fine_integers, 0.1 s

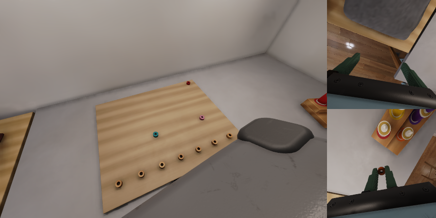R 173 -690 135, 0 0 -100, -93 -37 0, 19. L 352 507 181, 0 0 -100, 0 -100 0, 110. Base. Head -30 50. Camera 207 -38 420, 56 -32 -77, -50 -87 0
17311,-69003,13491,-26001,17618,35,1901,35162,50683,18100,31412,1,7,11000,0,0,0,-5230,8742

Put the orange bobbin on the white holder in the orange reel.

14526,-73619,13910,-25569,18303,31,0,35162,50687,18097,31416,0,1,11000,0,12,0,-5220,8740
